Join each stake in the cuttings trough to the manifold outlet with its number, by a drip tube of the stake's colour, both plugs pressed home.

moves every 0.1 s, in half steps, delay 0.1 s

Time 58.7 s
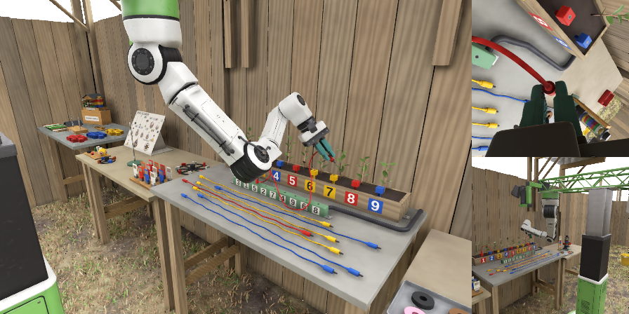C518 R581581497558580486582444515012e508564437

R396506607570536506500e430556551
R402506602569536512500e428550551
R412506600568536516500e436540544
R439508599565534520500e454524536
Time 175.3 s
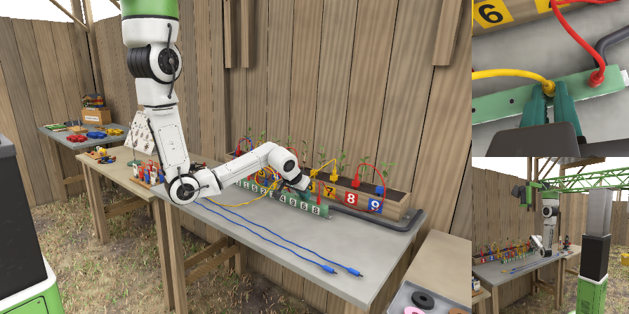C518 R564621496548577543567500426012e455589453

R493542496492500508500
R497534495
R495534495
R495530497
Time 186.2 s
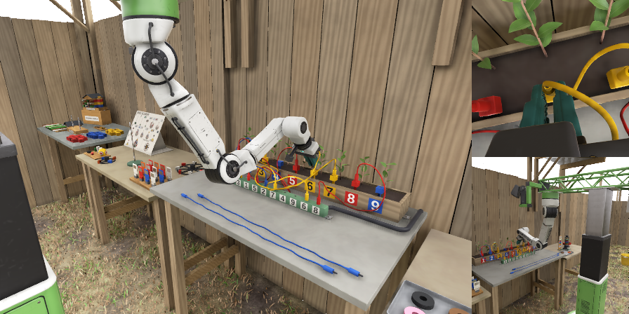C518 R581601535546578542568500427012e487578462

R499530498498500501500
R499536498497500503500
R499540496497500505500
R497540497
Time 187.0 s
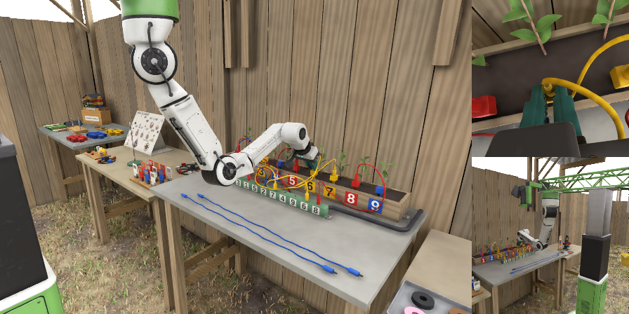C518 R581605535548576544568500427012e485579462

R495532497
R496516499
R496500499494500507500
R498496500
R499496498498500501500
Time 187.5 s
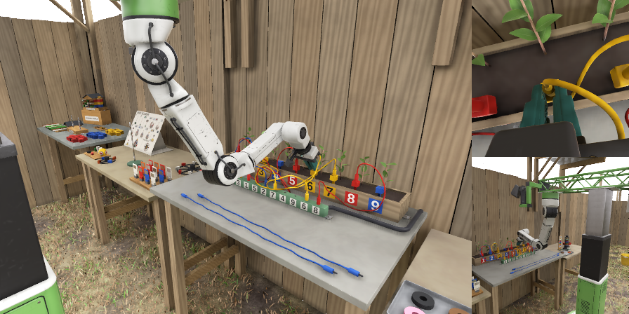C518 R580605535546578543568500427011e486579462

hold
hold
R499496498500500500513
hold
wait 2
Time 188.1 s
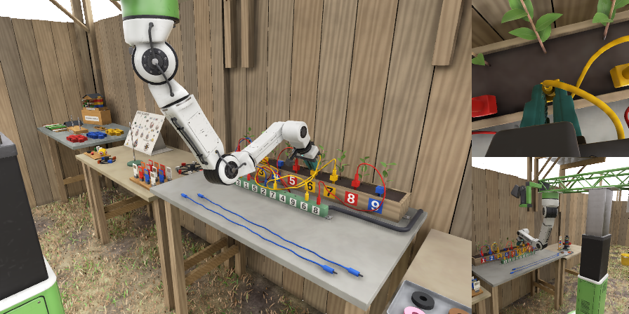C518 R580605535546578542568500427011e486579462

hold
hold
R498498500
R495494495
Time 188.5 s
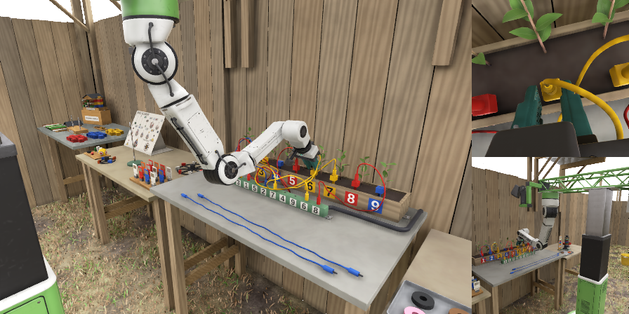C518 R580605534546578542568500427024e486579462

R488486489
R474468473
R456452461
R446444450
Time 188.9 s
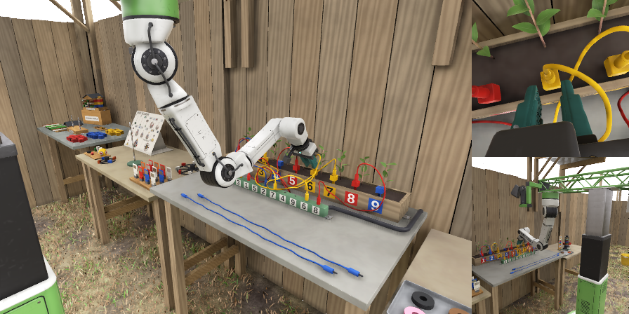C518 R576600530546578542568500427024e484580461

R439440444500500500520
R430440440501504502500
R420446438503506505500
R410464448508514510500
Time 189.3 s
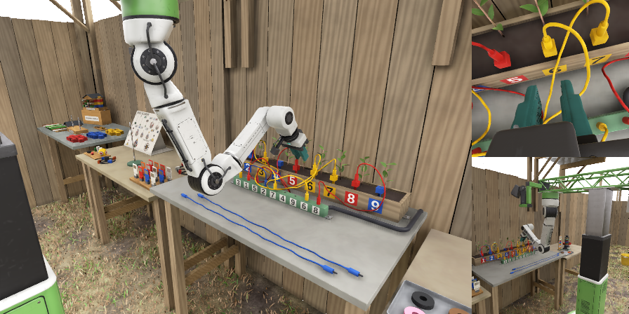C518 R560586517546578543566502425027e471585457

R400486464515524516500
R385510483521534524500
R374526495526542531500
R363536504530546540500
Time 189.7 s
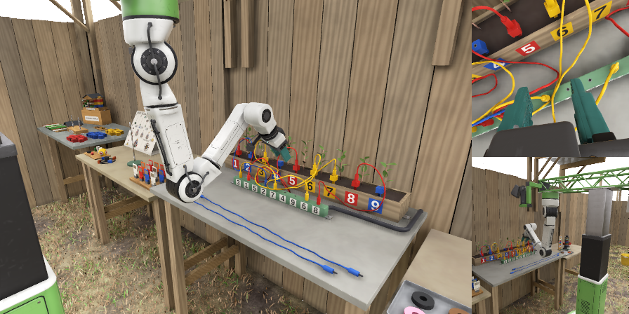C518 R540586512544579543550519416044e457588454

R358544509532548549500e378500479
R358548511532548557500e379492481
R357550513530546563500e384482485
R357550513526540572500e398478490
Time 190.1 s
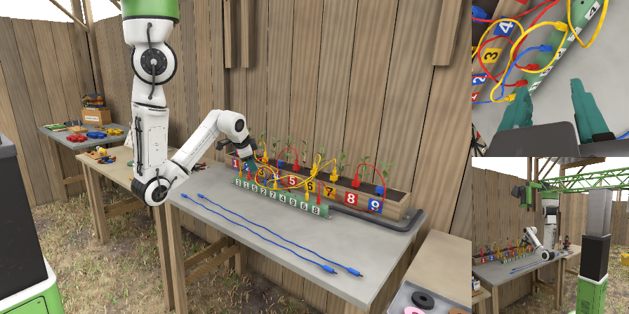C518 R511595514531582548506549413044e432589450

R359548512522536579500e411474501
R363548513516530588500
R371546516510526595500
R386546522504520596500
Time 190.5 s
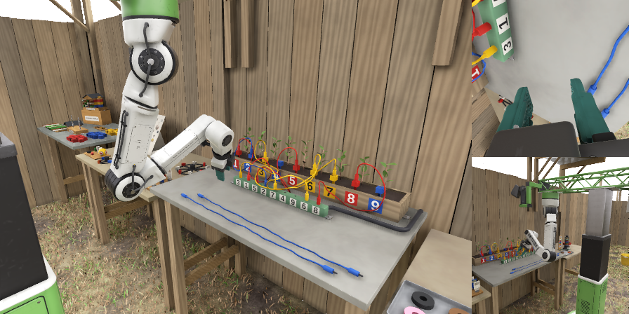C518 R481605517495582557454549426044e412583450

R403546526499512590500
R428542528495506575500e521508515
R453538526492504558500e536514494
R473530518493502537500e534514486
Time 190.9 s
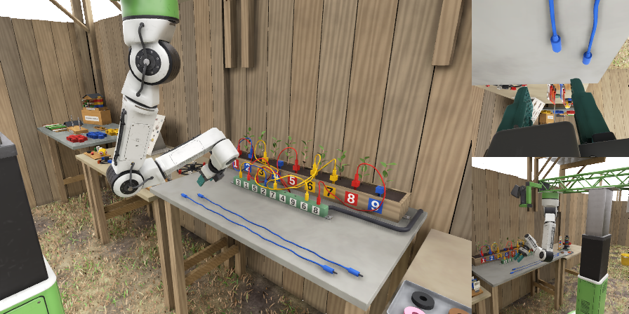C518 R462615524452565558428508431044e412583454

R487522509495500519500e523510489
R495512503498500508500
R500506502
hold
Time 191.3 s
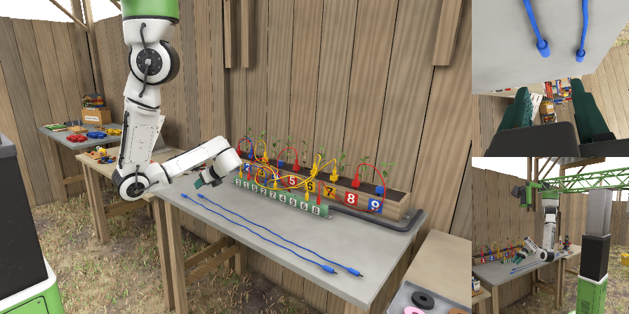C518 R460619525446562557427500432044e415584453

hold
hold
R500504500500498500477
R498508501
R495518505
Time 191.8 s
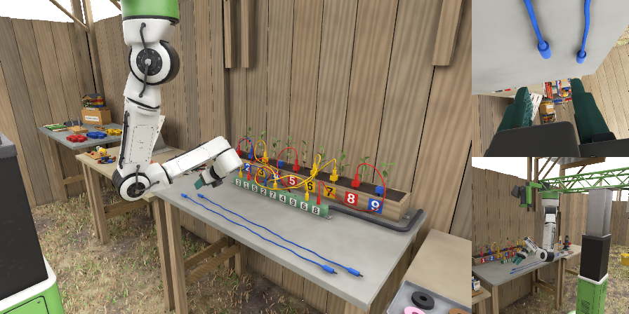C518 R460619525446562557428500431044e416585453

R493526504
R495532505502498500500
R495534505
R497534503
